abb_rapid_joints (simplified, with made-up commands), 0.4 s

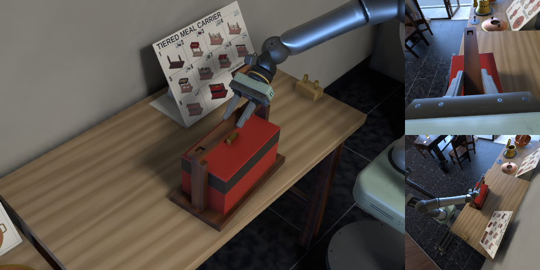R joints -14 20 33 100 56 41 87, 383 499 1025, -12 82 -56, 99 14 0, 35. Torso joints 384. Base. Camera -253 1242 1849, 53 -52 -67, -69 -72 1
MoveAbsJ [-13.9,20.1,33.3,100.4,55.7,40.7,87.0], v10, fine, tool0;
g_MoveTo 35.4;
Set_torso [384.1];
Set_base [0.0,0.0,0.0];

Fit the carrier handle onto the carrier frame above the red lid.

MoveAbsJ [-13.4,21.8,33.9,102.2,57.6,38.6,83.3], v60, fine, tool0;
g_MoveTo 0.0;
Set_base [0.0,0.3,0.0];
